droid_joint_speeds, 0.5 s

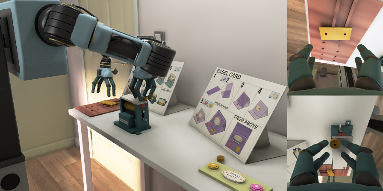R joints 64 26 -75 95 -110 89 64, 459 -43 147, -1 11 -99, -100 -2 1, 32, tips 19 -24 131, 19 24 131, -19 23 131, -19 -23 131. L joints 94 51 -125 83 -75 68 -51, 467 326 86, -18 -4 -98, 24 -97 0, 109, tips 19 62 131, 19 -63 131, -19 -63 131, -19 63 131. Torso joints 819. Base. Camera -228 -994 479, 57 78 -27, 80 -60 -3

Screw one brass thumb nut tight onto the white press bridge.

[0.16, -0.03, -0.17, -0.08, 0.21, 0.11, -2.08, 0.72, 0.000, 0.000, 0.000, 0.000, 0.000, 0.000, 0.000, 0.000, 0.000, 0.000, 0.000, 0.000, 0.00, 0.00, 0.00, 0.00, 0.00, 0.00, 0.00, 0.03, 0.000, 0.000, 0.000, 0.000, 0.000, 0.000, 0.000, 0.000, 0.000, 0.000, 0.000, 0.000, 0.000, 0.000, 0.000, 0.000]
